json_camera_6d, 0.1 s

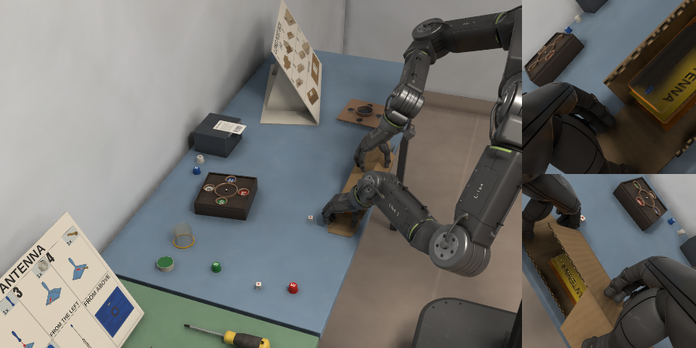R 310 -23 1757, 20 79 58, -98 14 14, 50, tips 13 11 106, 17 73 106, 3 75 106, -10 73 102, -23 74 92. L 216 122 1717, 5 75 66, 85 31 -42, 44, tips 12 -11 105, 18 -67 105, 4 -68 105, -10 -69 102, -23 -70 92. Base. Camera 1920, -3 -80 -60
{"right": {"position": [0.310, -0.023, 1.757], "rotation": [-0.027, 0.599, -0.800, -0.980, 0.141, 0.138], "gripper": 0.050, "thumb": [0.013, 0.011, 0.106], "index": [0.017, 0.073, 0.106], "middle": [0.003, 0.075, 0.106], "ring": [-0.010, 0.073, 0.102], "little": [-0.023, 0.074, 0.092]}, "left": {"position": [0.216, 0.122, 1.717], "rotation": [0.518, -0.582, 0.627, 0.854, 0.308, -0.419], "gripper": 0.044, "thumb": [0.012, -0.011, 0.105], "index": [0.018, -0.067, 0.105], "middle": [0.004, -0.068, 0.105], "ring": [-0.010, -0.069, 0.102], "little": [-0.023, -0.070, 0.092]}, "base": [0.000, 0.000, 0.000]}

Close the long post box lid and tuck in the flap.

{"right": {"position": [0.306, -0.022, 1.757], "rotation": [-0.031, 0.595, -0.803, -0.974, 0.163, 0.159], "gripper": 0.046, "thumb": [0.013, 0.013, 0.105], "index": [0.017, 0.070, 0.106], "middle": [0.003, 0.072, 0.105], "ring": [-0.010, 0.070, 0.102], "little": [-0.023, 0.072, 0.092]}, "left": {"position": [0.217, 0.131, 1.723], "rotation": [0.513, -0.586, 0.627, 0.857, 0.306, -0.414], "gripper": 0.029, "thumb": [0.017, -0.014, 0.105], "index": [0.018, -0.068, 0.105], "middle": [0.003, -0.067, 0.106], "ring": [-0.010, -0.068, 0.102], "little": [-0.023, -0.070, 0.092]}, "base": [0.000, 0.000, 0.001]}
